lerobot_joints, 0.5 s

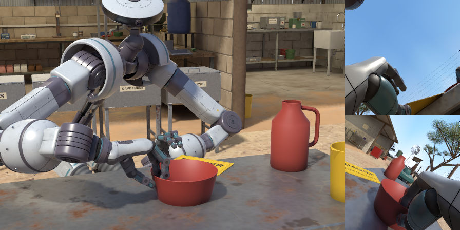R joints 11 66 37 96 128 -67 -66, 595 -577 861, 33 39 -86, 55 67 51, 3, tips 21 45 152, 31 66 154, 6 69 154. L joints 85 23 -116 123 -93 -87 102, 447 -176 803, 84 -55 0, 0 0 -100, 34, tips 21 -31 153, 30 -85 154, 6 -85 154. Torso joints 279. Camera 1185 -1592 1303, -46 86 -22, 89 46 -1
{"right_j1.pos": 11.2, "right_j2.pos": 65.9, "right_j3.pos": 37.5, "right_j4.pos": 96.5, "right_j5.pos": 128.3, "right_j6.pos": -67.2, "right_j7.pos": -65.6, "right_grip.pos": 2, "right_thumb_x.pos": 20.5, "right_thumb_y.pos": 44.7, "right_thumb_z.pos": 152.1, "right_index_x.pos": 30.8, "right_index_y.pos": 65.9, "right_index_z.pos": 154.3, "right_middle_x.pos": 6.1, "right_middle_y.pos": 69.3, "right_middle_z.pos": 153.7, "left_j1.pos": 85.2, "left_j2.pos": 22.8, "left_j3.pos": -116.0, "left_j4.pos": 123.3, "left_j5.pos": -93.2, "left_j6.pos": -87.4, "left_j7.pos": 101.6, "left_grip.pos": 28, "left_thumb_x.pos": 21.4, "left_thumb_y.pos": -31.2, "left_thumb_z.pos": 153.0, "left_index_x.pos": 29.8, "left_index_y.pos": -85.1, "left_index_z.pos": 154.3, "left_middle_x.pos": 5.9, "left_middle_y.pos": -85.4, "left_middle_z.pos": 154.1, "t1.pos": 278.9}

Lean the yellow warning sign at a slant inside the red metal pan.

{"right_j1.pos": 9.8, "right_j2.pos": 67.7, "right_j3.pos": 43.9, "right_j4.pos": 96.7, "right_j5.pos": 129.1, "right_j6.pos": -70.4, "right_j7.pos": -61.5, "right_grip.pos": 30, "right_thumb_x.pos": 21.7, "right_thumb_y.pos": 28.9, "right_thumb_z.pos": 153.1, "right_index_x.pos": 29.9, "right_index_y.pos": 85.9, "right_index_z.pos": 154.3, "right_middle_x.pos": 6.1, "right_middle_y.pos": 85.6, "right_middle_z.pos": 154.6, "left_j1.pos": 85.2, "left_j2.pos": 22.8, "left_j3.pos": -115.9, "left_j4.pos": 123.4, "left_j5.pos": -93.1, "left_j6.pos": -87.4, "left_j7.pos": 101.6, "left_grip.pos": 29, "left_thumb_x.pos": 21.6, "left_thumb_y.pos": -30.8, "left_thumb_z.pos": 153.1, "left_index_x.pos": 29.7, "left_index_y.pos": -85.3, "left_index_z.pos": 154.3, "left_middle_x.pos": 5.9, "left_middle_y.pos": -85.3, "left_middle_z.pos": 154.6, "t1.pos": 278.3}
